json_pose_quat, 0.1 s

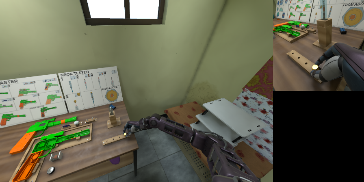R 423 1 23, -37 61 -70, 86 52 0, 5, tips 13 27 105, 13 53 106, 6 37 60, -8 34 53, -18 33 48. Base. Camera 137 -17 560, 79 -13 -61, -16 -99 0
{"arm": {"position": [0.423, 0.001, 0.023], "rotation": [0.340, -0.454, -0.802, -0.190], "gripper": 0.005, "thumb": [0.013, 0.027, 0.105], "index": [0.013, 0.053, 0.106], "middle": [0.006, 0.037, 0.060], "ring": [-0.008, 0.034, 0.053], "little": [-0.018, 0.033, 0.048]}, "base": [0.000, 0.000, 0.000]}

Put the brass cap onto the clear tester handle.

{"arm": {"position": [0.422, 0.002, 0.023], "rotation": [0.340, -0.453, -0.802, -0.189], "gripper": 0.000, "thumb": [0.014, 0.036, 0.102], "index": [0.015, 0.042, 0.103], "middle": [0.006, 0.037, 0.056], "ring": [-0.008, 0.034, 0.051], "little": [-0.017, 0.033, 0.046]}}
